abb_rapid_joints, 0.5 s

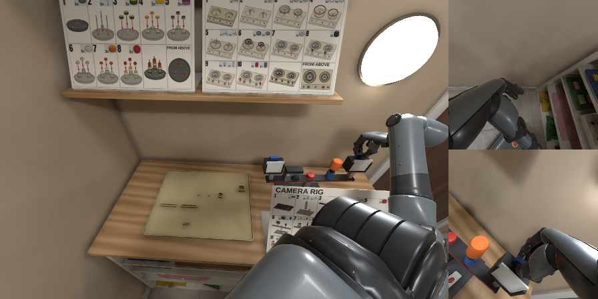R joints -26 44 70 82 57 -77 -28, 142 -821 1170, 0 -5 -100, 83 -56 3, 8, tips 17 35 124, 25 61 124, 6 59 125, -13 42 57. L joints -27 6 9 73 61 -34 19, 245 303 725, 26 -76 -60, -49 -64 59, 96, tips 17 13 122, 29 -106 123, 6 -107 125, -18 -107 121. Torso joints 895. Base. Head -40 42. Camera 114 -54 1657, 57 -48 -67, -64 -77 0
T_ROB_R: MoveAbsJ [-26.0,43.8,70.0,82.2,57.1,-76.5,-27.5], vmax, fine, tool0;
T_ROB_R: g_MoveTo 8.1;
T_ROB_R: Set_thumb [17.4,35.5,123.6];
T_ROB_R: Set_index [24.8,61.3,124.2];
T_ROB_R: Set_middle [5.6,58.8,125.1];
T_ROB_R: Set_ring [-13.5,42.2,56.7];
T_ROB_L: MoveAbsJ [-27.5,6.5,9.3,73.5,61.4,-34.3,19.1], vmax, fine, tool0;
T_ROB_L: g_MoveTo 96.0;
T_ROB_L: Set_thumb [16.9,12.7,121.9];
T_ROB_L: Set_index [29.1,-106.0,123.5];
T_ROB_L: Set_middle [5.6,-106.9,124.6];
T_ROB_L: Set_ring [-18.0,-107.0,121.0];
Set_torso [894.8];
Set_base [0.0,0.0,0.0];
Set_head [-39.9,41.9];

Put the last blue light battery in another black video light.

T_ROB_R: MoveAbsJ [-25.6,43.2,69.3,81.4,56.8,-75.4,-28.2], vmax, fine, tool0;
T_ROB_R: g_MoveTo 0.0;
T_ROB_R: Set_thumb [18.1,48.9,118.8];
T_ROB_R: Set_index [23.8,55.5,122.4];
T_ROB_R: Set_middle [5.6,51.0,121.8];
T_ROB_R: Set_ring [-13.3,41.4,57.2];
T_ROB_L: MoveAbsJ [-27.5,6.5,9.3,73.5,61.4,-34.3,19.2], vmax, fine, tool0;
